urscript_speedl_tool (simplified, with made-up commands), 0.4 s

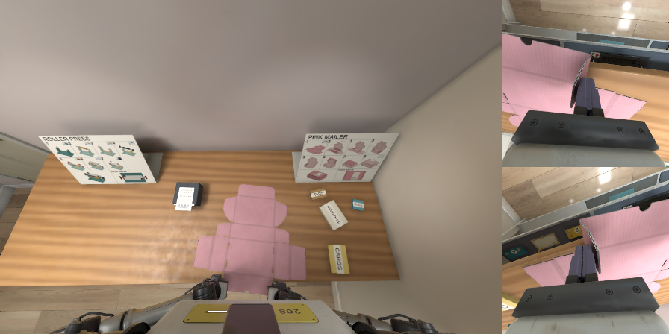R 103 850 -228, -13 99 2, -99 -13 10, 0. L -130 850 -206, 13 99 -1, -99 13 10, 0. Base. Head 0 69. Camera 908, 0 93 36, 100 0 0

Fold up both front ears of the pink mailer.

right: speedl(in_tool([0.001, 0.070, 0.073, 0.42, 0.01, 0.00]), a=5)
right: rq_move(241)
left: speedl(in_tool([-0.001, -0.071, 0.073, -0.41, 0.00, 0.00]), a=5)
left: rq_move(255)
set_base([0.000, 0.000, 0.000])
set_head([0.00, 0.00])
